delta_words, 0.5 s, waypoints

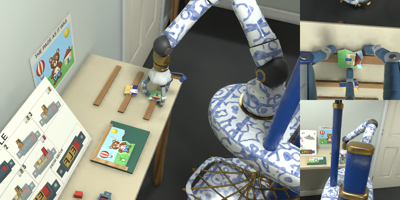R 95 1146 1129, 0 100 0, -70 0 -72, 70, tips 0 -43 146, 38 22 147, -38 21 147. Camera 1164, 4 72 69, 100 -5 0

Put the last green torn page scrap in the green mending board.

R right 0 tipaway 0 close 12t500506500i495497500m507496500
